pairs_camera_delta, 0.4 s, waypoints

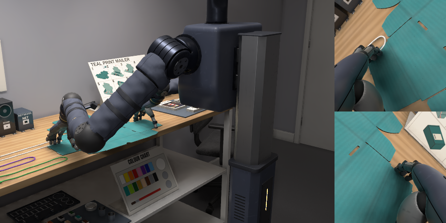R -104 61 1776, 3 95 33, -71 -21 67, 96, tips 17 -25 115, 21 120 116, 4 122 117, -12 117 116, -28 110 98. L -399 147 1465, 5 99 16, 67 8 -74, 96, tips 16 36 107, 21 -130 107, 4 -130 108, -13 -131 104, -30 -123 86. Base. Camera 1418, -1 -96 -28

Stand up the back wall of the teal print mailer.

R: position x=+58 y=+6 z=-3 rotation rx=-0.6 ry=-2.6 rz=-1.3 thumb thumb_x=-2 thumb_y=+0 thumb_z=-1 index index_x=+0 index_y=-5 index_z=+3 middle middle_x=+0 middle_y=-5 middle_z=+1 ring ring_x=+0 ring_y=+0 ring_z=+0 little little_x=+0 little_y=+1 little_z=-1 | L: position x=+0 y=+0 z=+1 rotation rx=-0.1 ry=+0.0 rz=+0.0 thumb thumb_x=+0 thumb_y=+0 thumb_z=+0 index index_x=+0 index_y=+1 index_z=+0 middle middle_x=+0 middle_y=+0 middle_z=+0 ring ring_x=+0 ring_y=+0 ring_z=+0 little little_x=-1 little_y=-2 little_z=-2 | base forward=+0 left=+0 turn_left=+0.0
